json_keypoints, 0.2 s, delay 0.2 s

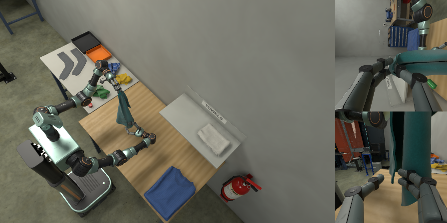R 547 -77 188, -28 96 -7, 96 28 0, 29, tips 0 -24 145, 12 23 146, -12 22 146. L 567 19 580, -12 -96 -24, 3 23 -97, 0, tips 0 8 146, 12 -3 147, -12 -1 147. Base. Camera 58 -807 1944, 41 30 -86, 71 -69 10
{"right": {"points": [580.6, -191.5, 197.2, 523.1, -83.7, 188.3, 570.4, -69.7, 188.2], "thumb": [0.0, -23.9, 145.5], "index": [11.5, 22.6, 146.4], "middle": [-11.5, 22.5, 146.3]}, "left": {"points": [581.2, 134.8, 608.4, 567.5, 21.4, 570.3, 566.9, 16.7, 589.7], "thumb": [0.0, 8.0, 145.9], "index": [11.5, -3.2, 146.8], "middle": [-11.5, -0.9, 146.6]}, "base": [0.0, 0.0, 0.000]}

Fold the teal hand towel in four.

{"right": {"points": [571.3, -166.8, 197.9, 513.8, -59.0, 189.1, 561.2, -45.0, 189.0], "thumb": [0.0, -23.9, 145.1], "index": [11.5, 23.0, 146.4], "middle": [-11.5, 22.5, 146.1]}, "left": {"points": [581.2, 134.8, 608.5, 567.5, 21.4, 570.3, 566.9, 16.7, 589.8], "thumb": [0.0, -25.5, 122.2], "index": [11.5, 22.9, 130.9], "middle": [-11.5, 24.8, 130.1]}}
